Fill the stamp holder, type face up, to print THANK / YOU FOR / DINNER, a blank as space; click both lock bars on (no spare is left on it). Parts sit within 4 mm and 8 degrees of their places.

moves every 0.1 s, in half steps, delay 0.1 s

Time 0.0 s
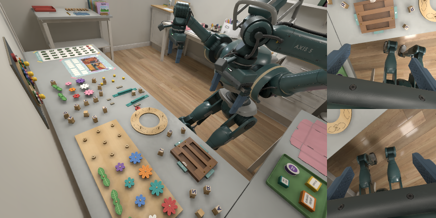C541 R526586446500600499470501595110e537544520 L562579349500600500470500595110e636533333

hold
B502499500
B506495500
B512490500
B519485500
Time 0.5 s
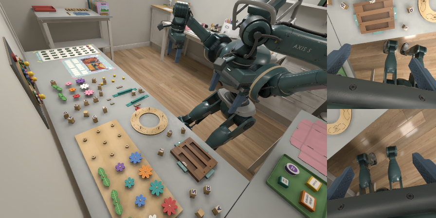C541 R525586447500600499470500595110e536544520 L561579349500600501470499595110e635533333

B525480500
B531476500
B536472501
B540469501
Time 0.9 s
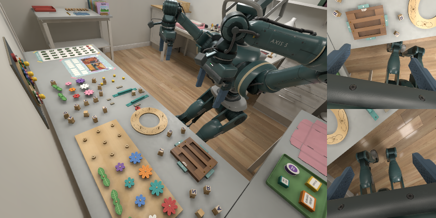C541 R512586452500600499470501595110e524544525 L547579354500600501470499595110e623533338

B543466501
B546464500
B548462500
B549462500
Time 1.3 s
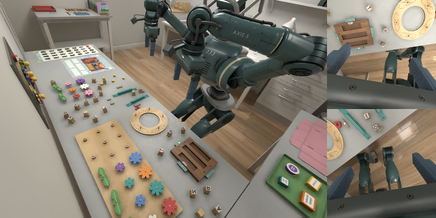C541 R490586460500600499470501595110e503544532 L526579362500600500470500595110e602533346

B549461501
B548462501
B547463500
B545465500
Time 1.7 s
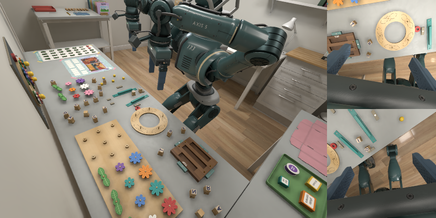C541 R465586469500600499470501595110e478544541 L501579371500600500469500595110e578533355

B542467500
B538470501
B534473501
B528478500
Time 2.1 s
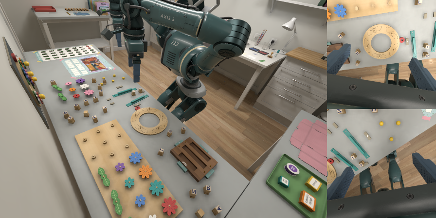C541 R445586476500600499470501595110e457544549 L481579379500600500469500595110e557533363

B523482500
B517487500
B511492500
hold
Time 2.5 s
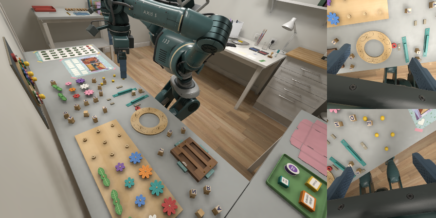C541 R434586480500600499470501595110e445544554 L470579383500600500469500595110e545533367

hold
hold
R499500521500506500500 B501500500
R498500546500512500500
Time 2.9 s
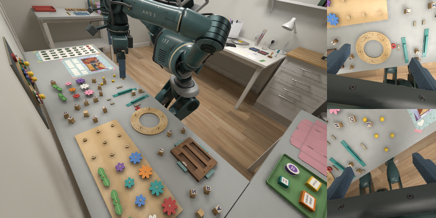C541 R434586480500600499470501595110e444544554 L470579383500600500469500595110e543533368

R500500582500520500500
R501500610500528500500
R501498627500534500500e544526609
R500500628503534499500e552530604
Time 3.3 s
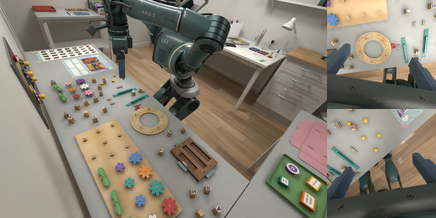C541 R433586499499600499486501599110e447548568 L470579383500600501469499595110e543533368

R501500627503534499500e556538597
R501500627503534499500e557546591
R500498617501530498500
R500498600501526498500
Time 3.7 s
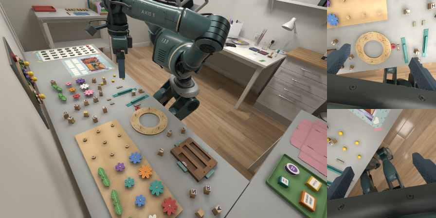C541 R434586525500600499511501599110e458555589 L469579383500600501469499595110e543533368

R499500572502518501500
R498500546502512501500
R499498521
hold
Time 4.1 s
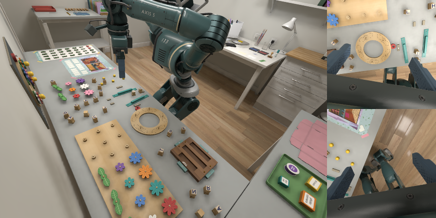C541 R433586539500600500522500597110e466563598 L469579383500600501469500595110e543533368

hold
hold
hold
L502500497
L504500489499498502500
